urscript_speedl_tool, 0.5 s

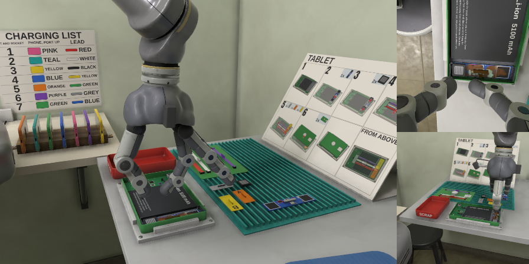R -74 264 521, -8 100 -3, 93 8 36, 15, tips 0 -20 176, 30 125 157, 0 18 178, -30 125 157. Camera 1152, 0 31 95, 100 0 0

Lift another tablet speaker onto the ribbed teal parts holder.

speedl(in_tool([-0.001, -0.004, 0.021, 0.00, -0.01, -0.01]), a=5)
rq_move(230)
set_thumb([0.000, 0.000, 0.000])
set_index([0.000, 0.000, 0.000])
set_middle([0.000, 0.000, 0.000])
set_ring([0.000, 0.000, 0.000])
